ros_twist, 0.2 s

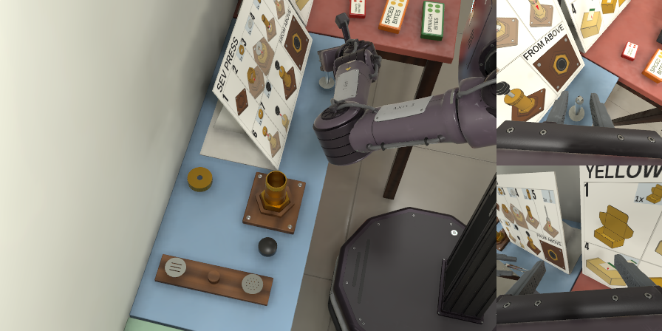R 462 -483 207, 54 54 -65, 52 -82 -25, 110. L 384 -235 123, 35 -61 -70, -87 -50 0, 34. Camera 329 955 1500, 11 -52 -85, -97 -22 1

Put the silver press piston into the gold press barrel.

right_twist: {linear: {x: 0.000, y: 0.000, z: 0.000}, angular: {x: 0.00, y: 0.00, z: 0.00}}
right_gripper: {position: 0.110}
left_twist: {linear: {x: 0.004, y: -0.009, z: -0.012}, angular: {x: 0.00, y: 0.00, z: 0.00}}
left_gripper: {position: 0.034}
